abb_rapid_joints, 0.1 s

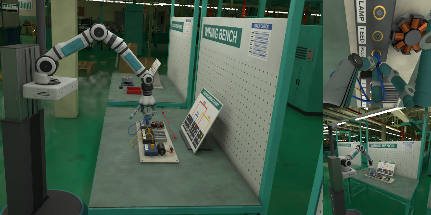R joints -18 49 89 -5 40 59, 641 174 909, 6 -4 -100, 79 -60 7, 9, tips 0 -13 146, 111 -36 131, 7 10 147, -7 9 147, -112 -36 130. Torso joints 763. Base. Camera 895 -1758 1531, -8 96 -27, 99 10 6
MoveAbsJ [-17.9,48.8,88.8,-5.0,39.8,59.0], vmax, fine, tool0;
g_MoveTo 8.6;
Set_thumb [0.0,-12.7,146.4];
Set_index [110.8,-36.0,131.2];
Set_middle [7.5,9.8,146.7];
Set_ring [-7.3,9.3,146.7];
Set_little [-111.8,-36.5,130.1];
Set_torso [763.3];
Set_base [0.0,0.0,0.0];

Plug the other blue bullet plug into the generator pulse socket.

MoveAbsJ [-18.0,49.3,88.7,-5.0,39.4,59.1], vmax, fine, tool0;
g_MoveTo 0.8;
Set_thumb [0.0,-9.6,145.3];
Set_index [112.9,-36.6,129.0];
Set_middle [5.5,7.4,145.2];
Set_ring [-5.2,7.0,145.3];
Set_little [-112.6,-36.9,129.7];
